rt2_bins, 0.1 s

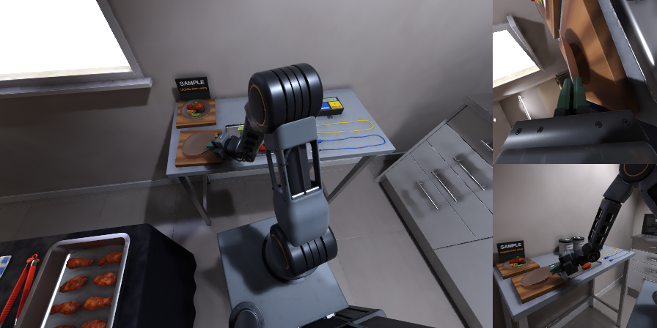R 513 143 64, 65 62 -44, -32 -30 -90, 3. Base. Camera 8 146 645, 54 -16 -83, -28 -96 0

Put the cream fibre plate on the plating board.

0 128 128 124 127 129 128 254 128 128 128
